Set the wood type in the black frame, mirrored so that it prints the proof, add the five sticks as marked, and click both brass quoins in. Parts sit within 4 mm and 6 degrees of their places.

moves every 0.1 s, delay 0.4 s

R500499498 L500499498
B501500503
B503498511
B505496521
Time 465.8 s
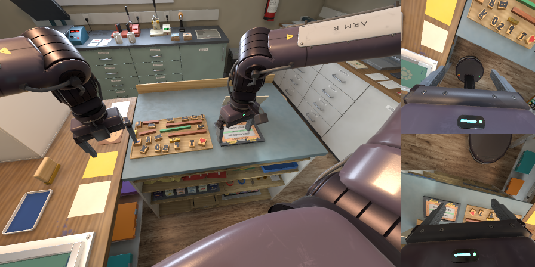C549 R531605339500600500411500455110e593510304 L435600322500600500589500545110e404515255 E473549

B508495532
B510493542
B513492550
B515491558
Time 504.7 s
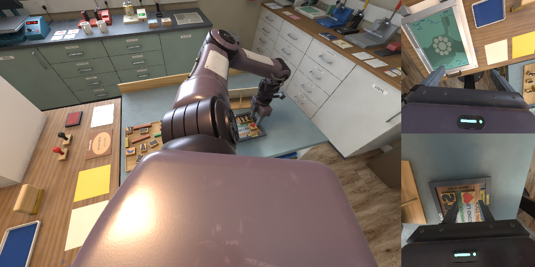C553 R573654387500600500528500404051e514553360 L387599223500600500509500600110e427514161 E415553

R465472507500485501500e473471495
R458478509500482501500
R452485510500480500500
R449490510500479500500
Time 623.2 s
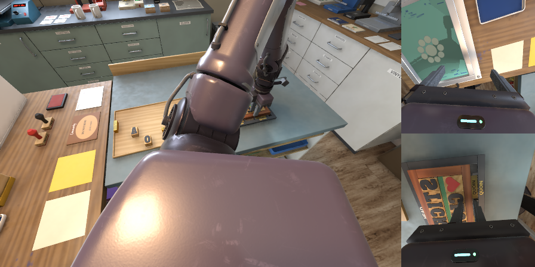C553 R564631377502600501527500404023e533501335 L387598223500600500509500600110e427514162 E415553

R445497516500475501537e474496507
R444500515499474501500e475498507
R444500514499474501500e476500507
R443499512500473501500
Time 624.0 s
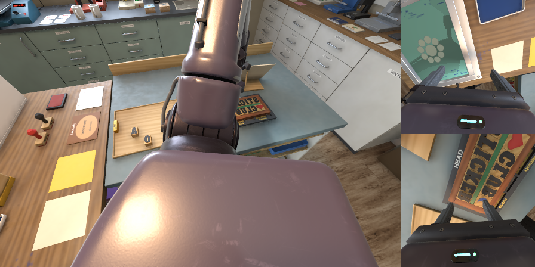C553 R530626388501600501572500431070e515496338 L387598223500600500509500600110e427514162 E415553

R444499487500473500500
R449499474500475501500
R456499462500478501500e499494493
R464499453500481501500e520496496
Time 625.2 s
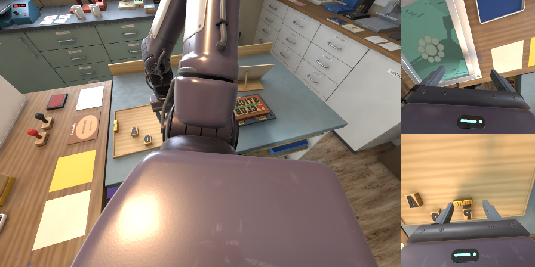C553 R468626360500600500596500528070e510495339 L387598223500600500509500600110e427514162 E415553

hold
hold
hold
R501502499
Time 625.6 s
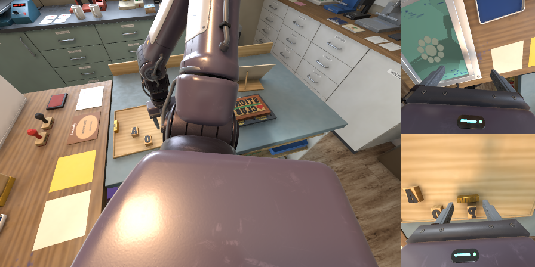C553 R467629357500600500595500530070e510498341 L387599223500600500509500600110e428514162 E415553

R501505499
R501509499
R501511499
R501510499
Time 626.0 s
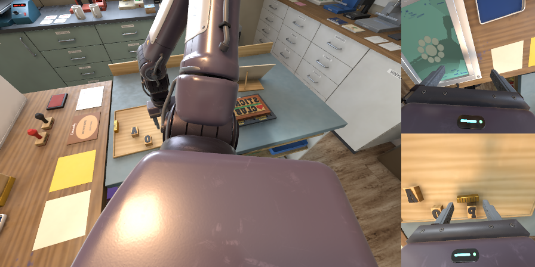C553 R467629357500600500595500530070e510498341 L387598223500600500509500600110e427514162 E415553

R501508500500500500478
R501504499
hold
hold
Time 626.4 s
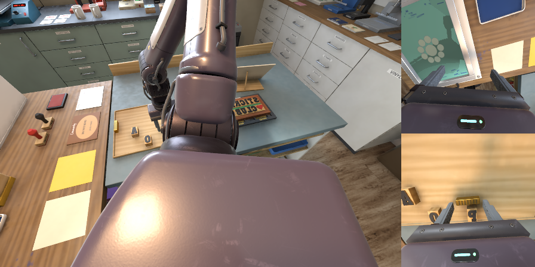C553 R467634357500600500595500530070e508500343 L387598223500600500509500600110e427514162 E415553

hold
hold
R501498499
R501493499
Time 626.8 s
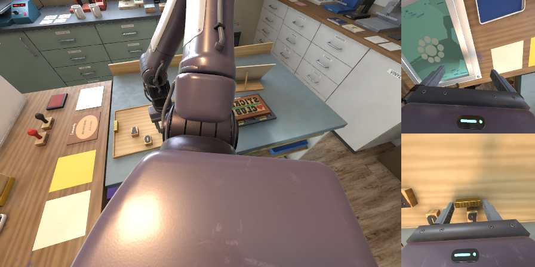C553 R467636357500600500595500530061e508502345 L387598223500600500509500600110e427514162 E415553

R501486499
R503475501
R506468506e523489486
R518476523e531500494
R531489540e522504498
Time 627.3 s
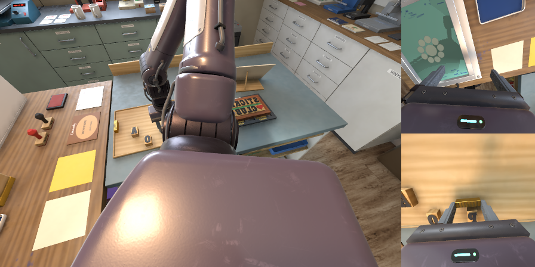C553 R467635357500600500595500530059e508501344 L387598223500600500509500600110e428514162 E415553

R538497547
R542499546
R546498540501500500500
R551498534
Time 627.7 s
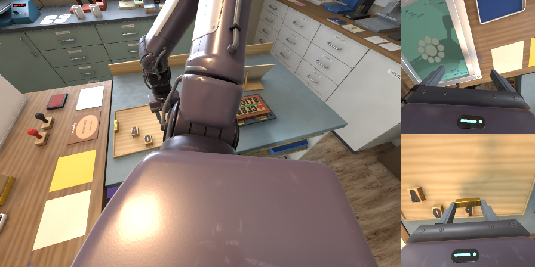C553 R471624362500600500595500530059e518497339 L387599223500600500509500600110e428514162 E415553

R556498527501501500500
R559498520
R561499511e507499497
R562499502e506498496
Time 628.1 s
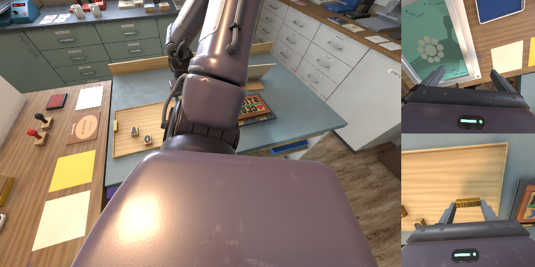C553 R489623381500600499595500530059e521498337 L387598223500600500509500600110e427513161 E415553

R562499493e509497493
R561499486500501500500
R561499481
R560499479e503498496
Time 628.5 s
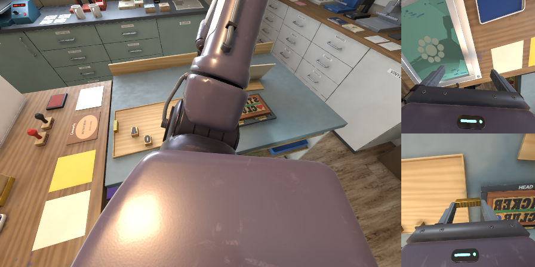C553 R514623391500600500596500529059e525498336 L387598223500600500509500600110e427514162 E415553

R559499478500501499500e491500505
R558500478e490505511
R555503479e503510509
R548506482e515513505
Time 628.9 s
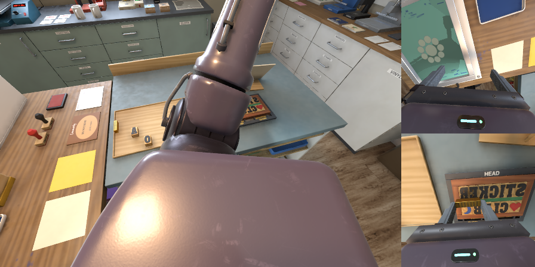C553 R541623386499600500596501529059e530497332 L387599223500600500509500600110e427514162 E415553

R530509489e514511503
R512509495e507509504
R502506498e501505504
Re500502502
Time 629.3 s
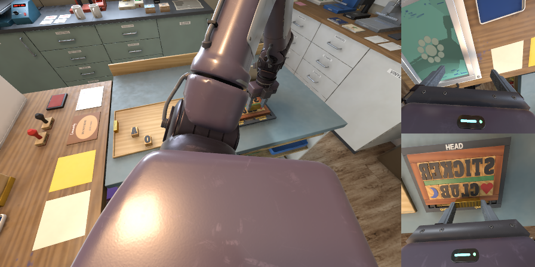C553 R566624377500600500596500528059e529498335 L387599223500600500509500600110e427514162 E415553

hold
hold
R501499499
hold
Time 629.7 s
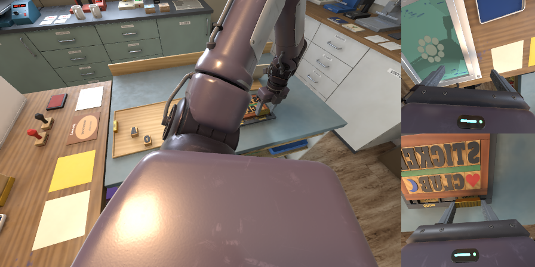C553 R573628374500600500596500528059e532502336 L387598223500600500509500600110e426514162 E415553

R500499499501501501500
R501502498
R502505497
R502508498
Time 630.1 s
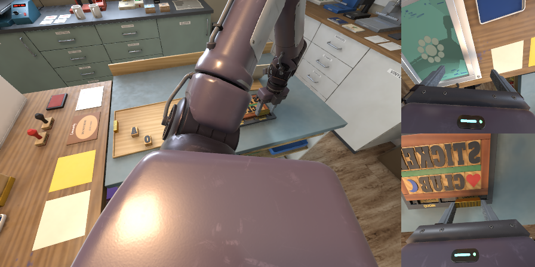C553 R574628374500600500596500528059e533502336 L387598223500600500509500600110e427514162 E415553

R501510500
R501507501
R501502501
R500502500
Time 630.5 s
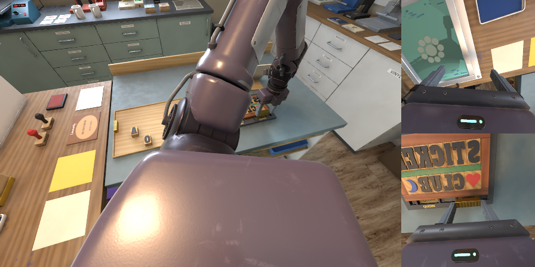C553 R574629374500600500596500527059e534503336 L387598223500600500509500600110e427514162 E415553

R500504499
R501505499
R501505499
hold
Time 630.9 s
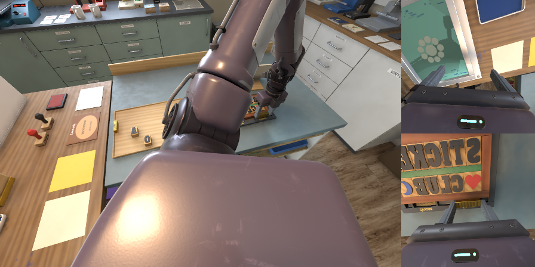C553 R574632374500600500596500527059e535505337 L387598223500600500509500600110e427514162 E415553

hold
hold
R501504500
R501507500
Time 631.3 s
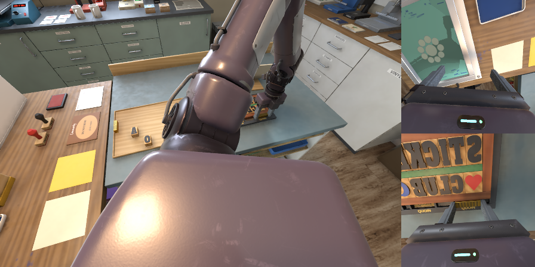C553 R574634374500600500596500527059e535506338 L387598223500600500509500600110e427514162 E415553

R501510500
R501512500
R501512500
hold
hold
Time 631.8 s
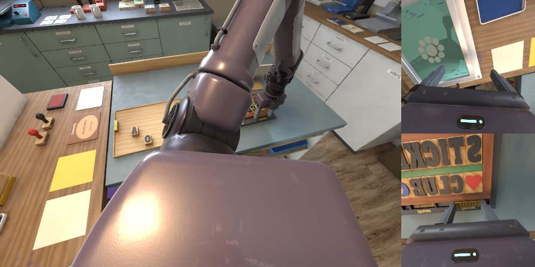C553 R574635375500600501596500527059e536507339 L387599223500600500509500600110e427514163 E415553

hold
R501507500
R501502500
R501499500
R501496500
hold
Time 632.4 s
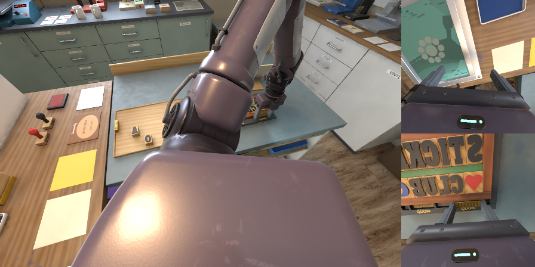C553 R574635375499600501596500527059e537507340 L387599224500600500509500600110e427514163 E415553

hold
hold
R501497500
R501499500500500500510
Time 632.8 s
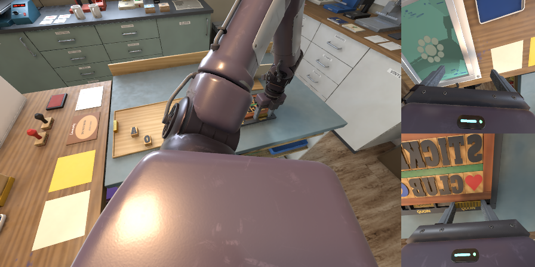C553 R573635374500600500596500527059e535506338 L387598223500600500509500600110e427514162 E415553

R501499500500500500506
hold
hold
R501499499
R501494498
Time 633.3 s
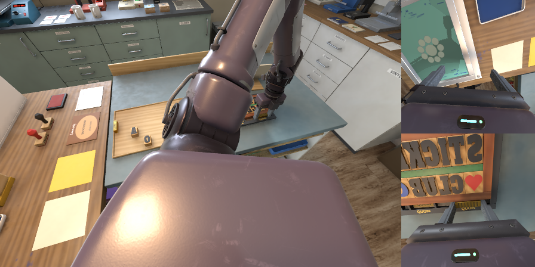C553 R573635374500600500596500527059e535507339 L387598223500600500509500600110e427514162 E415553

R499487499
R491479502500503500500
R480476506500506500505
R464484512500509500500
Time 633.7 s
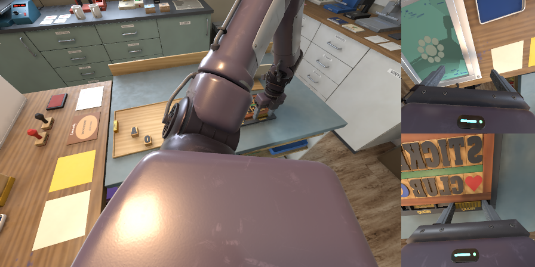C553 R574635375500600500596500527065e535507339 L387598223500600500509500600110e427514162 E415553

R450495516500513501500
R445500518500515501500
R444500517500515500500
R444499515500515500500
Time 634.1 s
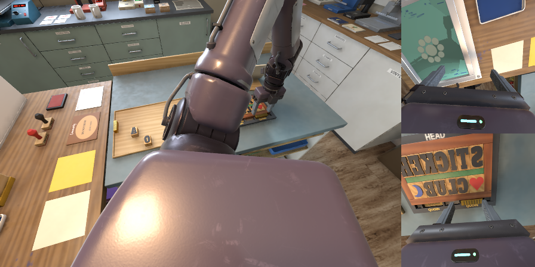C553 R569627376500600500597500523065e531500336 L387598223500600500509500600110e427514162 E415553

R444498512500515500500
R443498510500515500500
R442499510500515501500
R442500508500515501500
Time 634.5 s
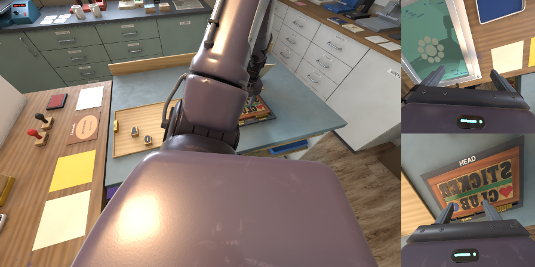C553 R546626384500600500600500502070e525497335 L387598223500600500509500600110e427514162 E415553

R442499505500515500500
R442499503500516500500
R442499500500516501500
R442499497500516501500
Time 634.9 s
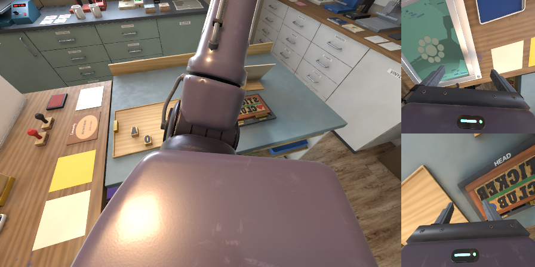C553 R520625389500600500598500479070e521497337 L387598223500600500509500600110e427514162 E415553

R443499494500515500500
R443499490500515500500
R443498487500516500500
R444498483500515500500
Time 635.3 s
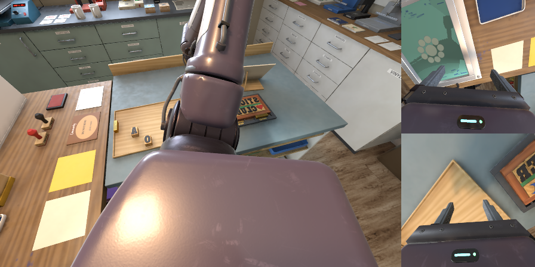C553 R494625391499600500590500456070e518500341 L387598223500600500509500600110e427514162 E415553

R445499479501515500500
R446499476501515501500
R447499475500515501500e474520512
R447498474500514500500e468519510
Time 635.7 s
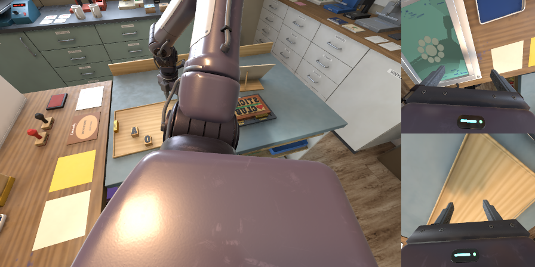C553 R468625388500600500577500436070e512506347 L387598223500600500509500600110e427514162 E415553

R447498473500514500500e463518507
R447498474500515501500e458510500
R447498474500514501500e452504492
R448500473500513501500e450502487
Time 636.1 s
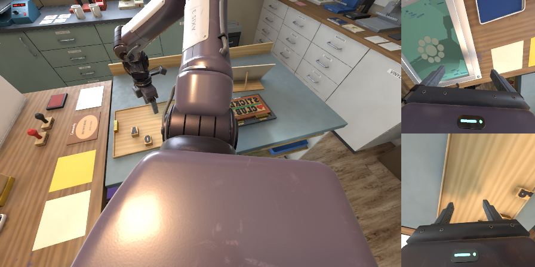C553 R444625378500600501560501420070e503514353 L387598223500600500509500600110e428513162 E415553

R454503475500512501500
R471506483499508501500
R490508493
R500505498
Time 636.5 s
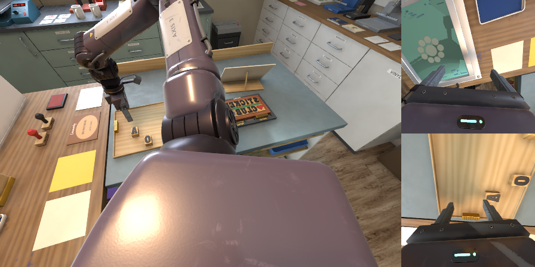C553 R421625368500600501541501409070e486518353 L387598223500600500509500600110e428513161 E415553

hold
hold
hold
hold
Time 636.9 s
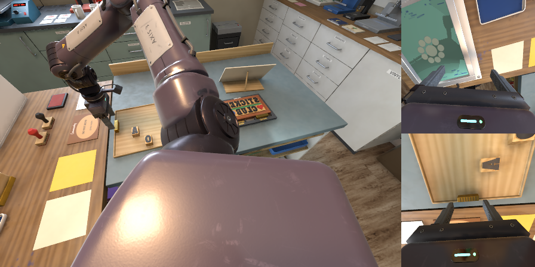C553 R407628361500600500529500404070e474520349 L388599223500600500509500600110e428513162 E415553

hold
R501503500
R501506499
R501509498
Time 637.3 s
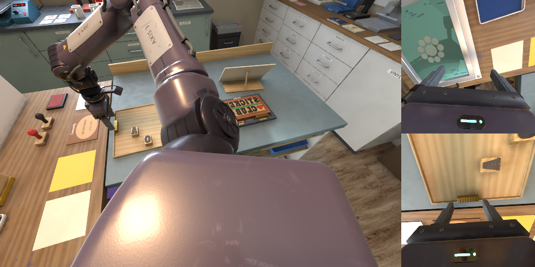C553 R407628361500600500529500404070e473520349 L388598223500600500509500600110e428513162 E415553

R500510499
R501510499
R501508499500500500477
R501504499
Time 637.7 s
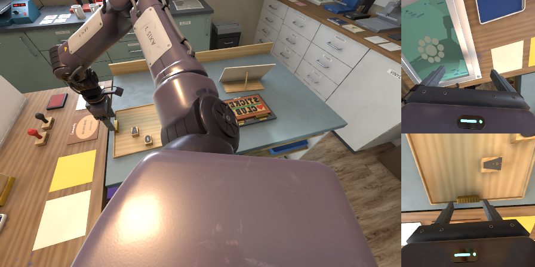C553 R407630361500600500529500404070e472521349 L388598223500600500509500600110e428513162 E415553

hold
hold
hold
hold
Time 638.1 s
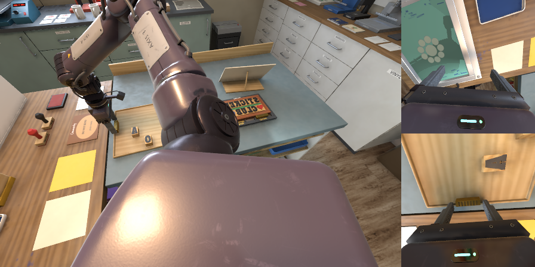C553 R407635361500600500529500404070e471523349 L388598223500600500509500600110e428513162 E415553

hold
R501493499
R502486499
R503476500
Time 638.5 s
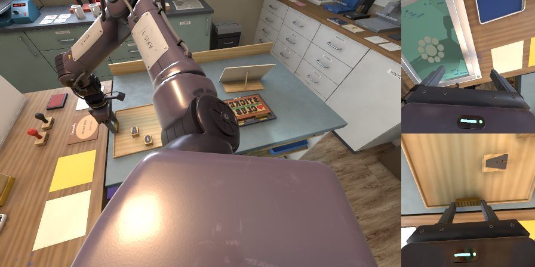C553 R407635361500600500529500404059e471523349 L388598223500600500509500600110e428513162 E415553

R507470502501499500500
R524475510501493500500
R542485519500487500500
R551494525500484500500
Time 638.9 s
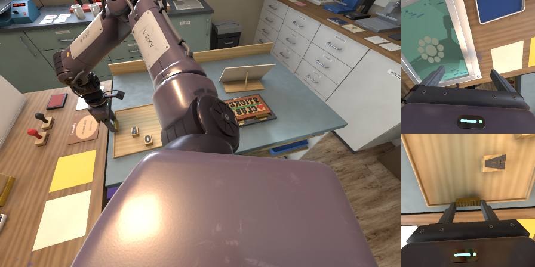C553 R407633360500600500529500404059e472522349 L388598223500600500509500600110e428513161 E415553

R554498526500483499500e540498508
R554499524500482499500e538494502
R554498523501482500500e535489497
R555498522501482500500e530483492
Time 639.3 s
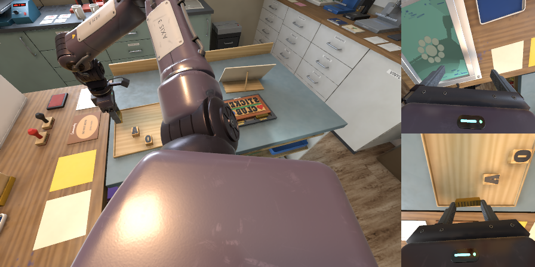C553 R417623366499600500539501408059e484518353 L388599223500600500509500600110e428513162 E415553

R556498522500483499500e524480488
R558499520500483499500e520480486
R557499519500482500500
R558499517501482500500
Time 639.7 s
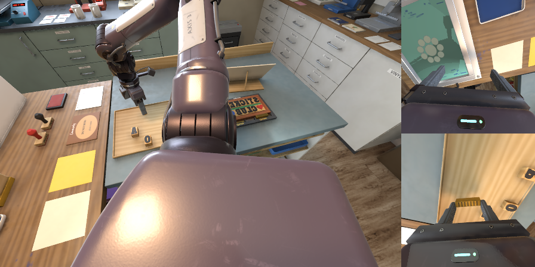C553 R439623376499600500562501422059e503516353 L387598223500600500509500600110e428513161 E415553

R558499515501482499500
R559498511500481499500
R559498507500481500500
R559499503500482500500
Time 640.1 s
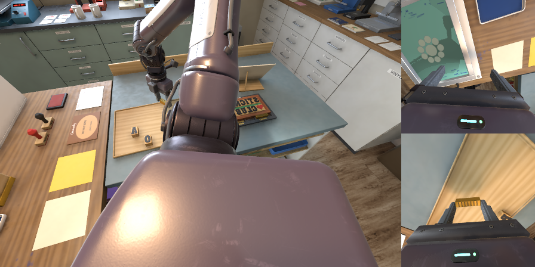C553 R464623386499600500581500442059e513507347 L387598223500600500509500600110e428513162 E415553

R559499498500482500500
R558499491500482500500
R557499483501482500500
R553499474501483500500
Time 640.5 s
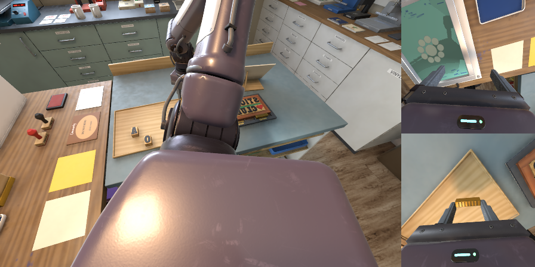C553 R489623391500600500594500467059e519500341 L387598223500600500509500600110e427514162 E415553

R550499468500485500500
R549499465500486499500e486488491
R548500465500486499500e473491500
R543504468500487500500e473500510
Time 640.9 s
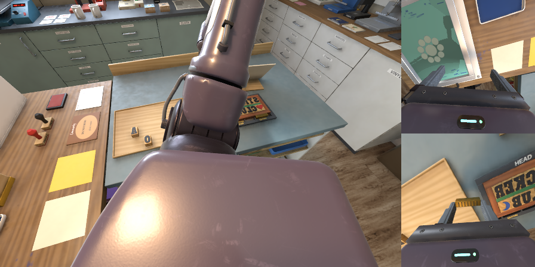C553 R515623388500600500600500494059e524496334 L387598223500600500509500600110e427514161 E415553

R536509473499489501500e479509518
R523510484500493500500e486512517
R509509494e493509512
R502505497e497505507
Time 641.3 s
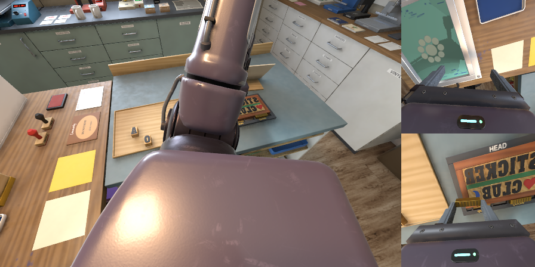C553 R536623374500600501599500516059e519490330 L387598223500600500509500600110e427514162 E415553

hold
hold
hold
hold
